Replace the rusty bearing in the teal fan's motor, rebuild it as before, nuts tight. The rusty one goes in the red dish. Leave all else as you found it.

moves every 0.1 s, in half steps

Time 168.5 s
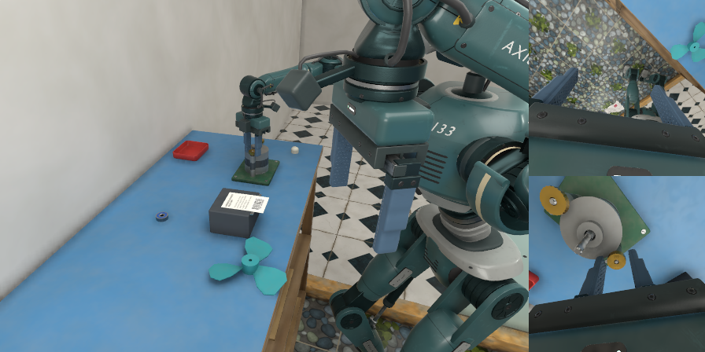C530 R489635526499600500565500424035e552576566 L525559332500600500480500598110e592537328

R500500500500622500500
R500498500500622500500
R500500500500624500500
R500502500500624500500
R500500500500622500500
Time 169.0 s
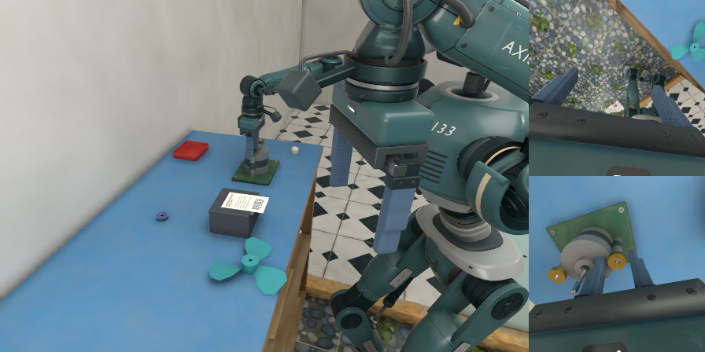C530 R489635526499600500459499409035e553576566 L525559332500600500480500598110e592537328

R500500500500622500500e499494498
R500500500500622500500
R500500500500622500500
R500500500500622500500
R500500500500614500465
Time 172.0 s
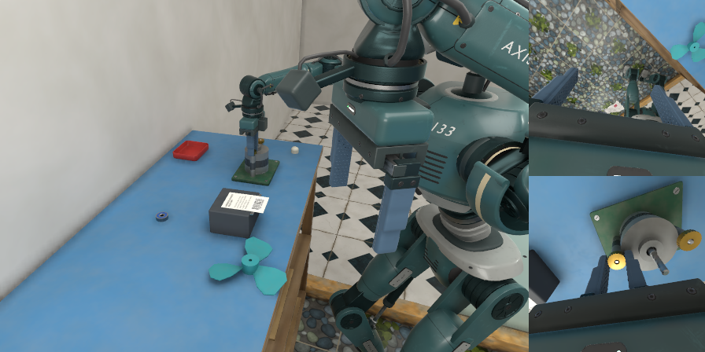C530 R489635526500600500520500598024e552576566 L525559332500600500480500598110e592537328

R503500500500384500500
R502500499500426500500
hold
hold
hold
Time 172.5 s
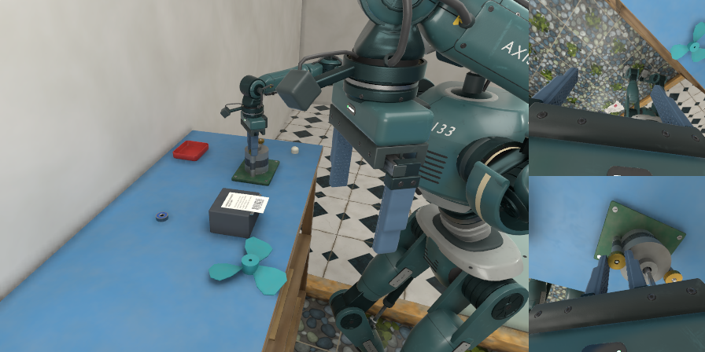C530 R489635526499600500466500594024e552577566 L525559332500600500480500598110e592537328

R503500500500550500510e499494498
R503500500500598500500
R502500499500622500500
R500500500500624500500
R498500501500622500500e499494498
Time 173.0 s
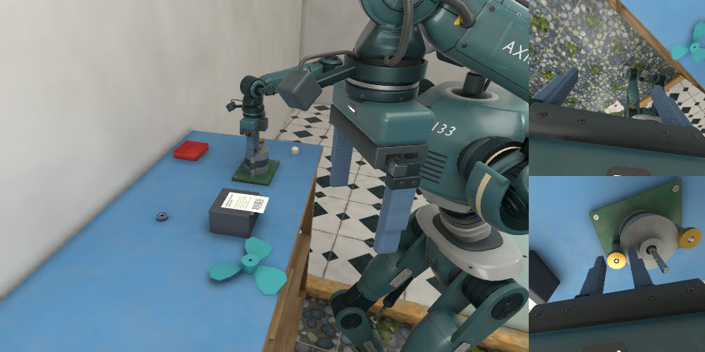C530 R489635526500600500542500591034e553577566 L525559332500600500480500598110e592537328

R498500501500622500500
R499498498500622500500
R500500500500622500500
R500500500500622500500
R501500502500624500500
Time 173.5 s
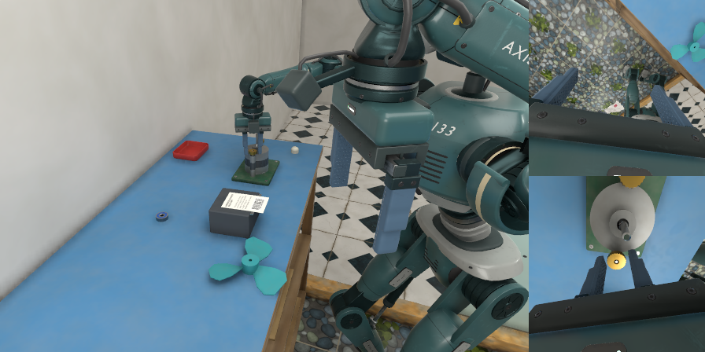C530 R489635526500600500599500514034e552576566 L525559332500600500480500598110e592537328

R500500500500624500500e504494502
R500500500500622500500
R499500498501622502500
R500500500500622500500
R500500500500622500500
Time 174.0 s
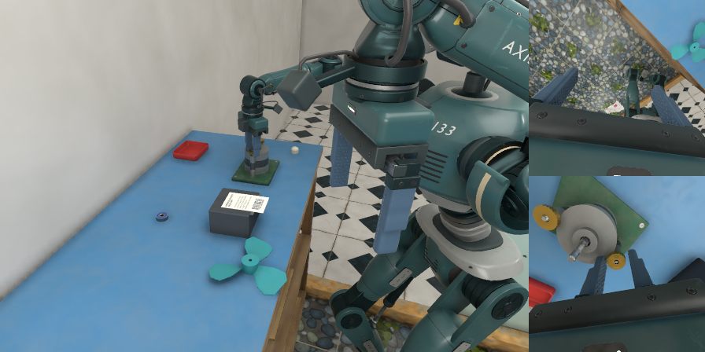C530 R489635526499600500546500411034e552576566 L525559332500600500480500598110e592537328

R500500500500622500500e499496498
R500500500500622500500
R500500500500622500500
R501500502500624500500
R500500500500624500500e499494498 L500500500
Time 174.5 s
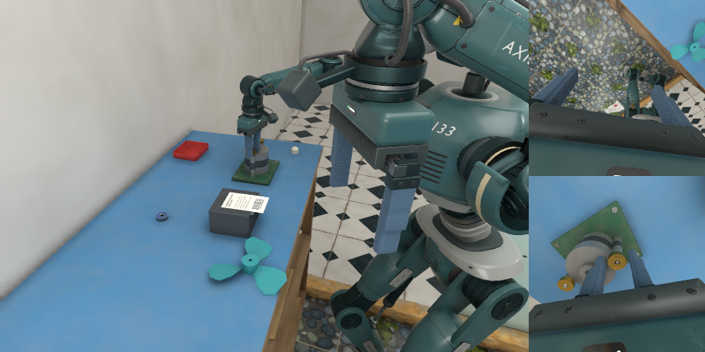C530 R489635526499600500441499420034e553576567 L525559332500600500480500598110e592537328

R500500500500622500500
R500500500500622500500
R500500500500622500500
R500500500500616500465
R500500500500576500500
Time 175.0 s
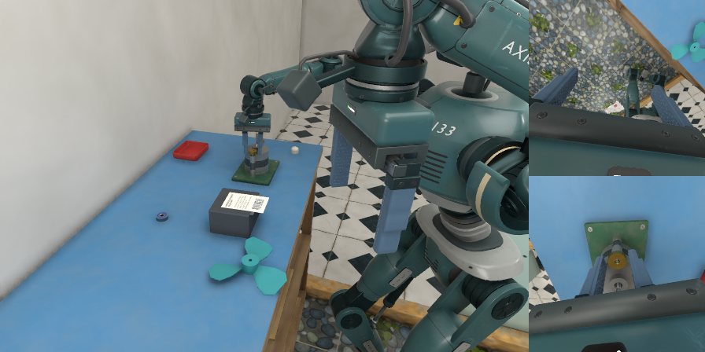C530 R489635526499600500401499516034e553576567 L525559332500600500480500598110e592537328

R500500500500524500500
R502500499499458498500e499494498
R502498499499406498500
R502498499502382499500
R502498499500378500500
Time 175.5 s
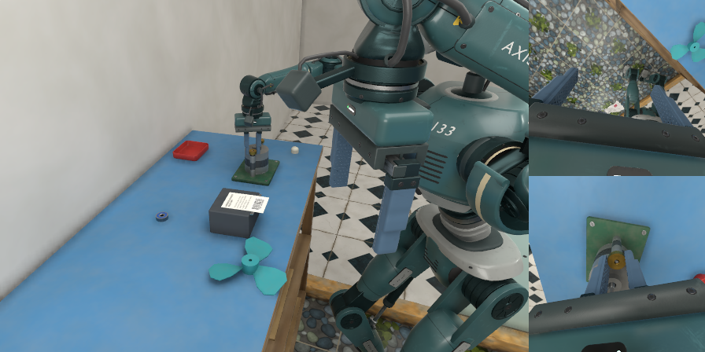C530 R489635526499600500401499486024e553575566 L525559332500600500480500598110e592537328

R502498499500376500500
R502498499500376500500e499496498
R502498499500376500500
R502496499500376500500
R503496500500376500500
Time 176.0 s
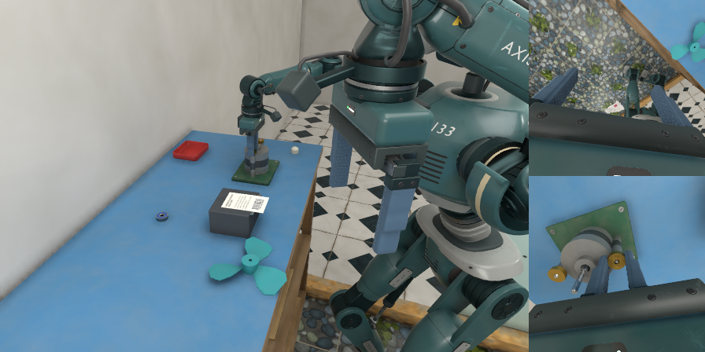C530 R489635526499600500470499405024e553576566 L525559332501600500480500598110e592537328

R503496500500378500500
R503496500500378500500e499494498
R503496500500376500500
R503494500500376500500
R503494500500376500500
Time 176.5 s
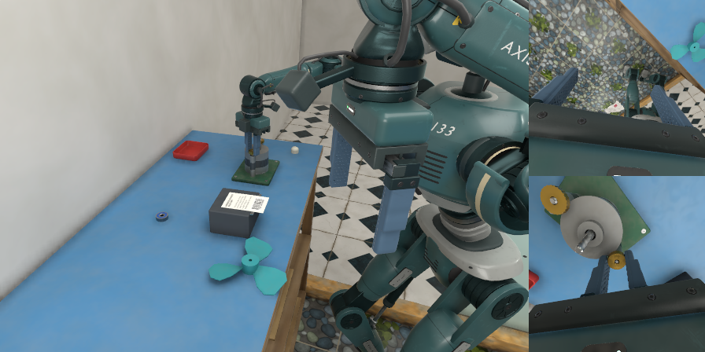C530 R489635526500600499580500440024e553576566 L525559332501600500480500598110e592537328

R503494500500376500500
R503494500500378500500
R503494500500378500500e499494498
R503492500500376500500
R501492502500376500500
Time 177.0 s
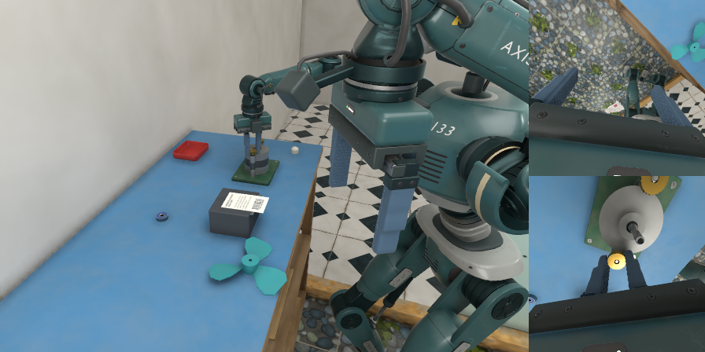C530 R489635526500600500594500535024e552576566 L525559332501600500480500598110e592537328

R500492500500378500500
R500498500500378500500
R500500500500376500500e499496498
R500500500500376500500
R500498500500386500500
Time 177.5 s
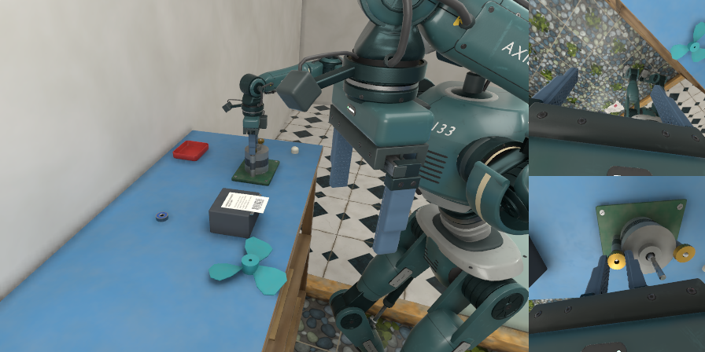C530 R489633526500600500497500600024e552576566 L525559332500600500480500598110e592537328

R500498500500426500500
hold
R500500500
hold
R500498500500500500507
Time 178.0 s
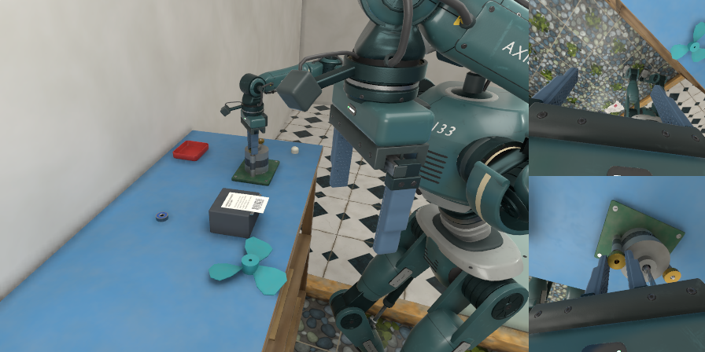C530 R489633526500600500466500594024e552576566 L525559332500600500480500598110e592537328

R500484500
R497466500500504500500
R486458501500526500500
R470462504500554500500
R452480508500584500500e471484480
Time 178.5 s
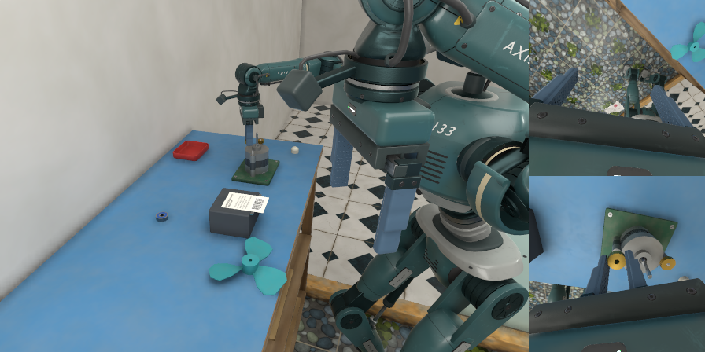C530 R486626526500600500484500599025e550574565 L525559332500600500480500598110e592537328

R439500511500606500500e463486473
R432516512500616500500e455490467
R435526512501618502500e458496467
R442536511501618502500e461498468
R448544509501618502500
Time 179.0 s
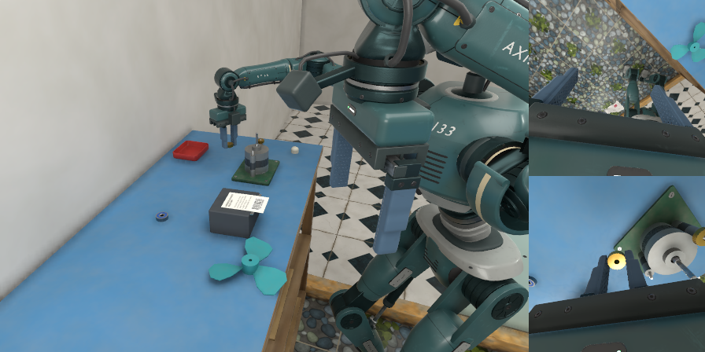C530 R468631529500600500583500556025e540572557 L525559332500600500480500598110e592537328

R455552508500618500500
R464560506500618500500
R474564506501618502500
R481566502501618502500
R488568502501616502500
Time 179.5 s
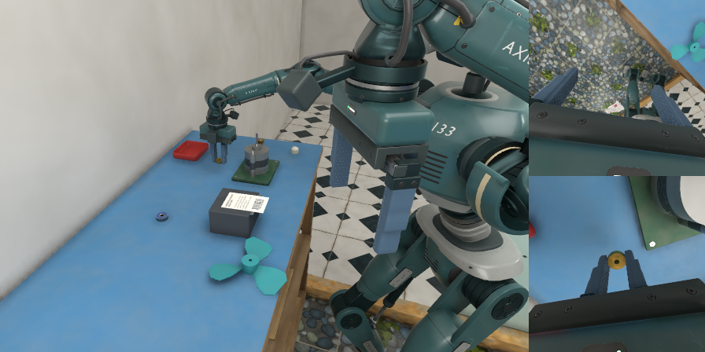C530 R460648531500600500588500453025e532577550 L525559332500600500480500598110e592537328

R493566501500612500500e487516484
R496552501500588500500
R497534500500558500500
R501518502500530500500
hold
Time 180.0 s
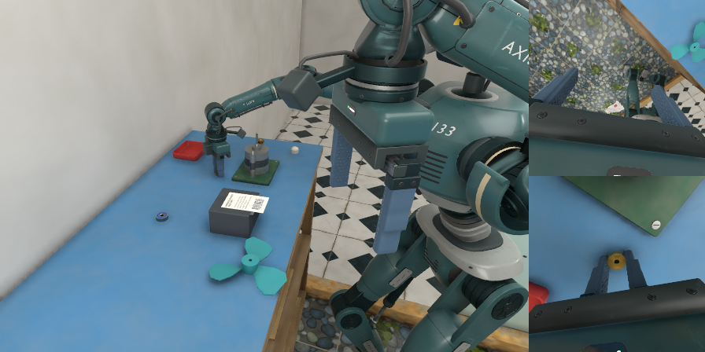C530 R459658531500600500548500412025e530581547 L525559332500600500480500598110e592537328

hold
hold
R500500500500500500511
hold
hold
hold
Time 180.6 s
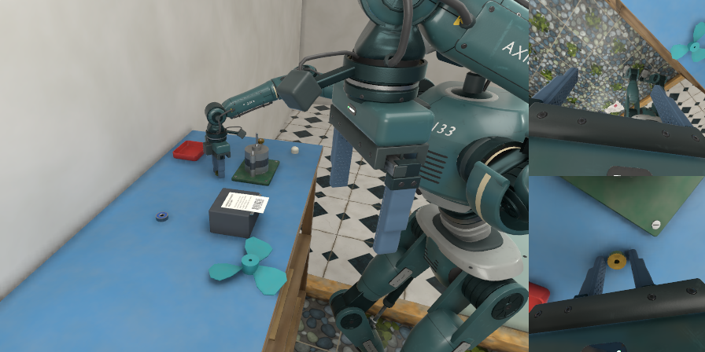C530 R459658531500600500548500412036e530581547 L525559332500600500480500598110e592537328

R500492500
R500478500
R500458500
R500438500
R508432504500520500500
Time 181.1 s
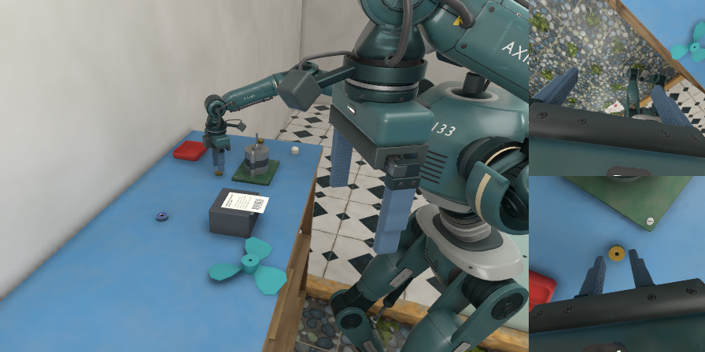C530 R459650531500600500548500412036e531578548 L525559332500600500480500598110e592537328

R522438511500558500500
R536450519500588500500
R546456525500602500500
R550458526500608500500
R553458527499612498500e550486539
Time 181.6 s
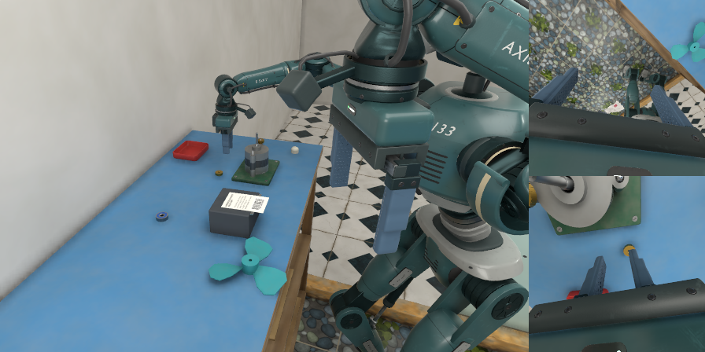C530 R469636536499600500475499403036e541573558 L525559332500600500480500598110e592537328

R554458528500612497500e549488535
R553458527500610497500e551496534
R553460527500610500500e549504532
R553460527500610500500
R554464528500610500500
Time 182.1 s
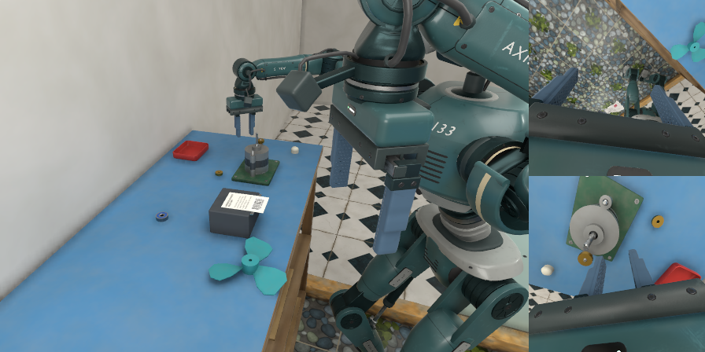C530 R483625543499600500405499469036e555572567 L525559332500600500480500598110e592537328

R555468530499610498500
R550490526499606498500
R539520520499602498500
R526540513500586497500
R511536507502562499500
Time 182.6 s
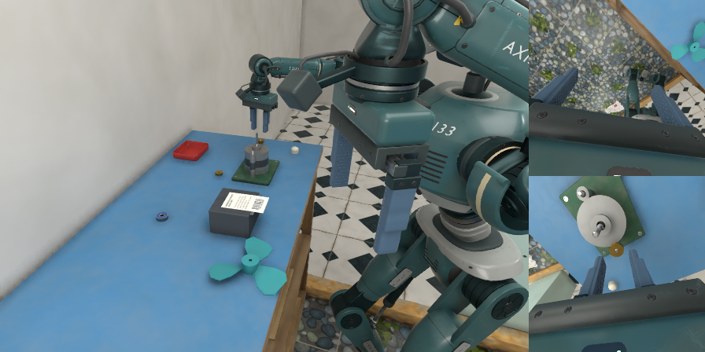C530 R494625550499600500418500557036e566579573 L525559332500600500480500598110e592537328

R501522502500536500500
R500510500500516500500
hold
hold
R500500500
R500506500500504500500
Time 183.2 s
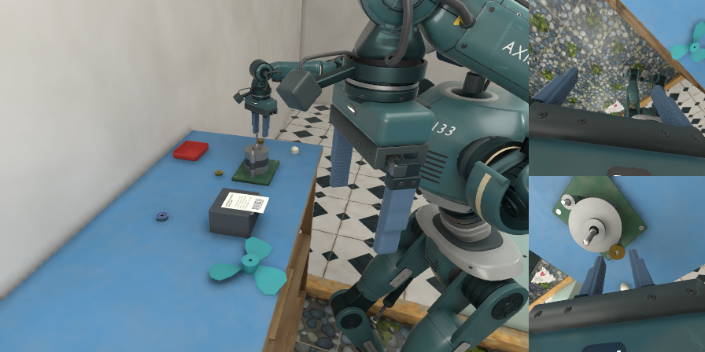C530 R495628550499600500429500570036e566579573 L525559332500600500480500598110e592537328

R501520502500516500500
R501530502500520500500
R501534502500516500500
R500526500500510500500
R502514499
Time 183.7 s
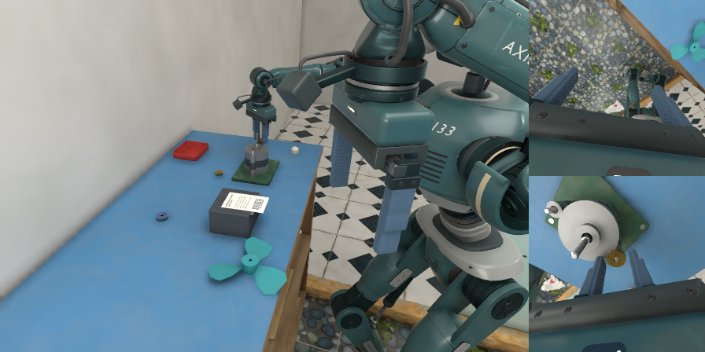C530 R495635550500600500438500579036e567580573 L525559332500600500480500598110e592537328

hold
hold
R500500500500500500464
hold
hold
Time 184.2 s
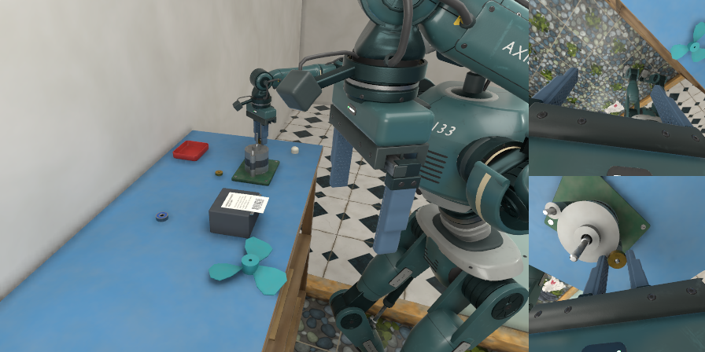C530 R495635550499600500439499579025e567580573 L525559332500600500480500598110e592537328

hold
hold
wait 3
R500500500500452500500
R500500500500402500500
R500500500500380500500
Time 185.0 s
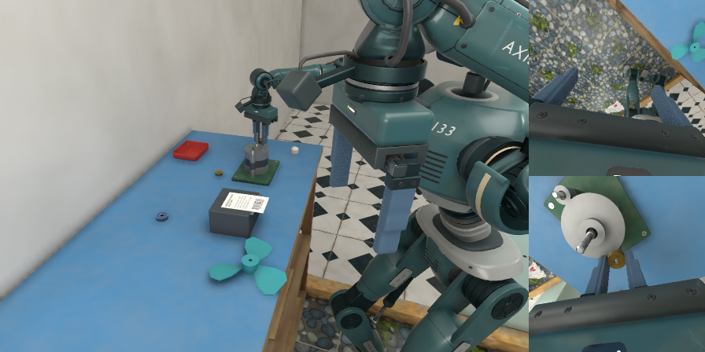C530 R495635550499600500422499563024e567580573 L525559332500600500480500598110e592537328

R502500499500380500500
R502500499500378500500
R502500499500378500500
R502500499500378500500
R502500499500378500500
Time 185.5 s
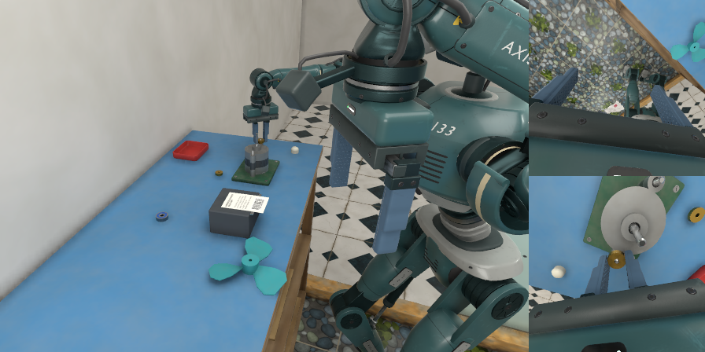C530 R495635550499600500409499459024e567581573 L525559332500600500480500598110e592537328

R502500499500380500500
R503500500500380500500e500492500 Le500502500
R503500500500378500500
R503500500500370500500
R503500500502374499500
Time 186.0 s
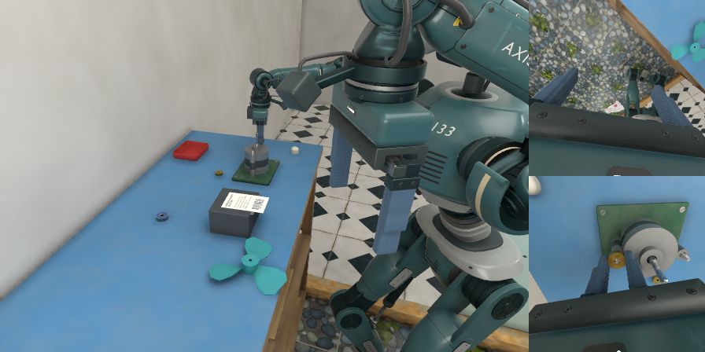C530 R495635550499600500495500400024e567580573 L525559332501600500480500598110e592537328

R503500500502380499500
R503500500500380500500
R503500500500378500500
R503500500500378500500
R501500502500378500500
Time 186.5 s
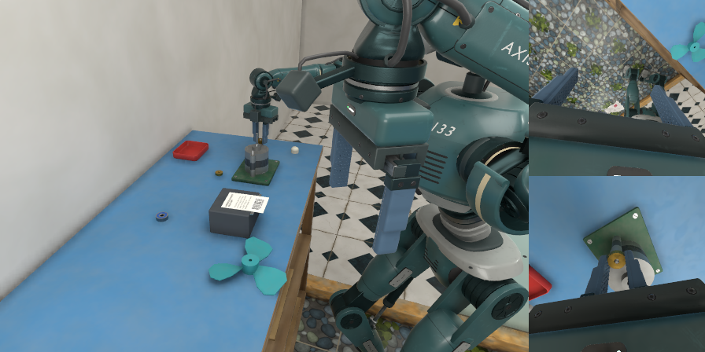C530 R495635550499600499592500460024e567580573 L525559332500600500480500598110e592537328

R501500502501380502500
R501500502501380502500
R501500502500380500500
R501500502500378500500
R501500502500378500500
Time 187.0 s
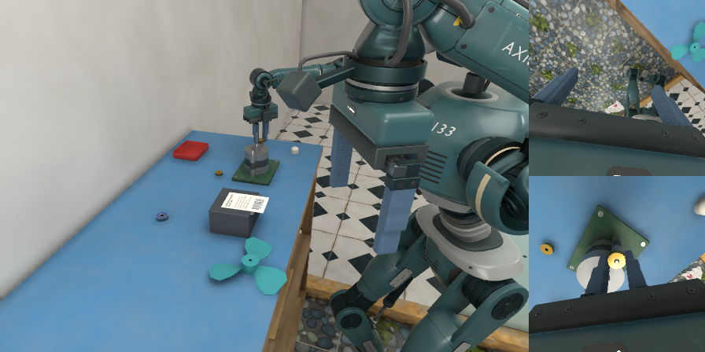C530 R495635550500600500577501564024e567581573 L525559332500600500480500598110e592537328

R501500502500380500500
R501500502500380500500
R501500502500386500500
R500500500500426500500e500494500
hold
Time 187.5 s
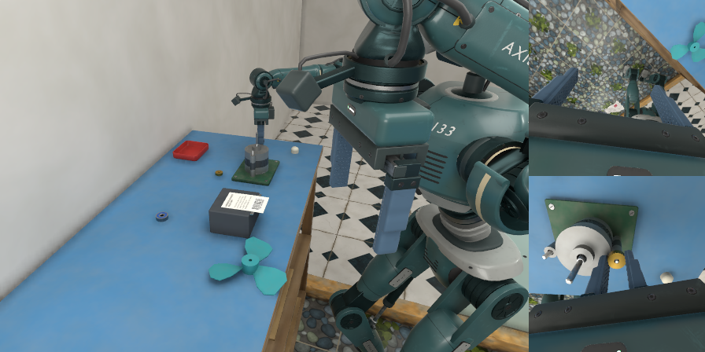C530 R495635550500600500492500600024e567580573 L525559332500600500480500598110e592537328

hold
R500500500500500500500
R500500500500508500510
R500500500500550500500
R500500500500594500500
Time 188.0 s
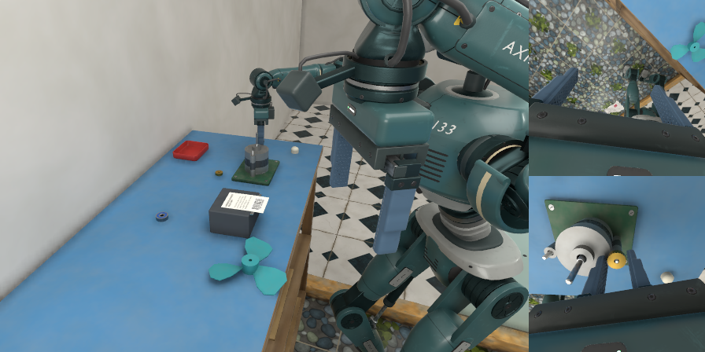C530 R495635550500600500496500600031e567580573 L525559332500600500480500598110e592537327

R500500500500618500500
R501500502500622500500
R500500500500622500500
R500500500500622500500
R500500500500622500500
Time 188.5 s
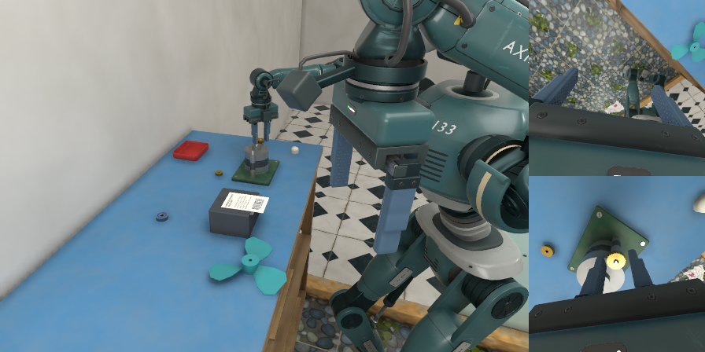C530 R495635550500600500590500543034e567580573 L525559332500600500480500598110e592537328

R500500500500622500500
R500500500500622500500
R500500500500624500500
R500500500500624500500
R500500500500622500500
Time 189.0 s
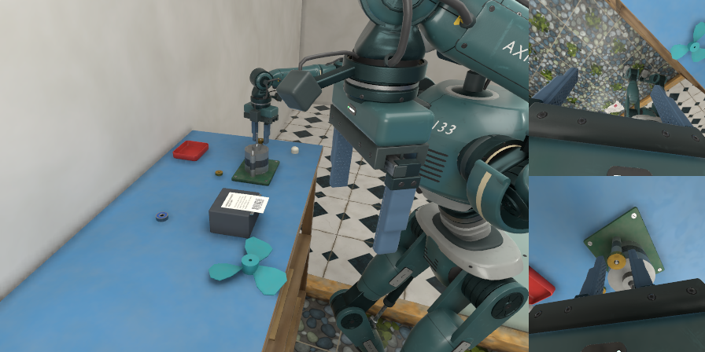C530 R495635550500600500584500446034e567581573 L525559332500600500480500598110e592537328

R500500500500622500500
R500500500500622500500
R500500500500622500500
R500500500500622500500
R500500500500622500500
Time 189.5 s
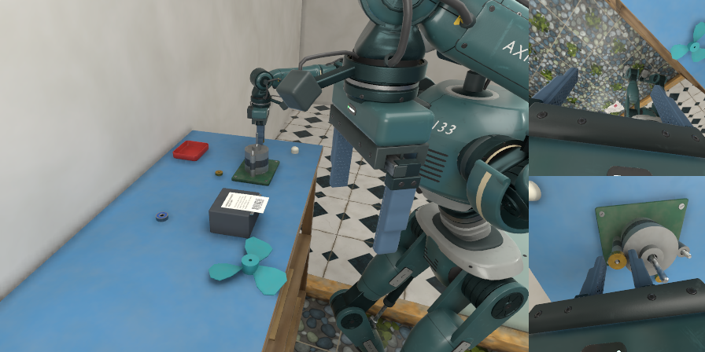C530 R495635550499600500478499402034e567581573 L525559332500600500480500598110e592537328

R500500500500622500500e499496498
R500500500500624500500
R500500500500624500500
R500502500500622500500
R500500500500622500500
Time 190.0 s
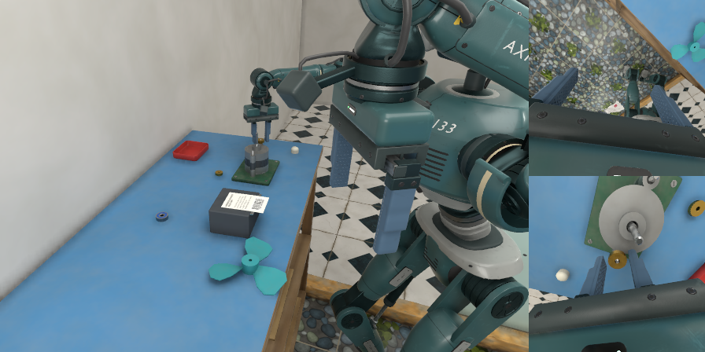C530 R495635550499600500403499477034e567581573 L525559332500600500480500598110e592536327

R500500500499622498500
R500500500499614498465
R500500500500576500500
R500500500500526500500
R502500499500460500500
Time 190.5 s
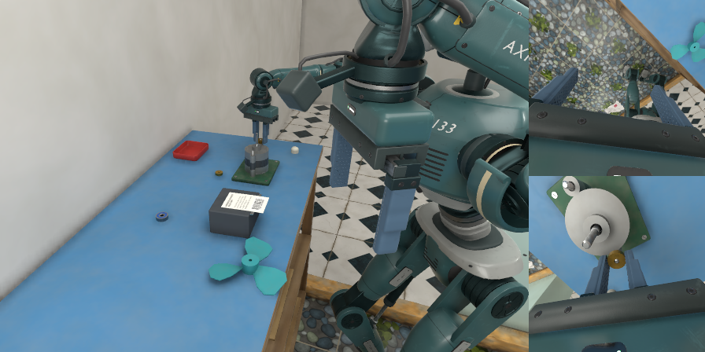C530 R495635550499600500414499551025e567581573 L525559332500600500480500598110e592536327

R502500499500406500500
R502500499500380500500
R502500499500376500500
R502500499500376500500
R502500499500374500500
